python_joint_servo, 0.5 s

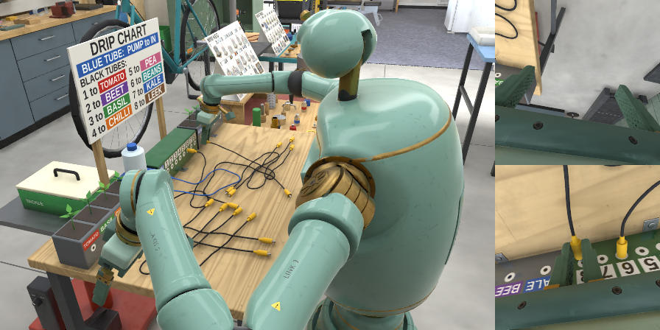R joints 91 55 -80 79 106 -92 51, 621 -394 62, 22 0 -97, 0 100 1, 13. L joints 58 82 -32 132 109 -104 79, 459 360 166, 43 -1 -90, 0 100 -1, 110. Torso joints 230. Base. Camera 63 799 692, 28 -83 -49, -95 -31 -2
right.servo_j([1.596, 0.965, -1.399, 1.378, 1.853, -1.610, 0.898])
right.gripper.move(0.013)
left.servo_j([1.010, 1.425, -0.555, 2.302, 1.907, -1.818, 1.372])
left.gripper.move(0.110)
torso.move(0.230)
base.move(0.000, 0.000, 0.000)

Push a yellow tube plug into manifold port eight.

right.servo_j([1.569, 0.951, -1.396, 1.356, 1.818, -1.564, 0.865])
right.gripper.move(0.000)
left.servo_j([1.009, 1.425, -0.555, 2.302, 1.906, -1.817, 1.371])
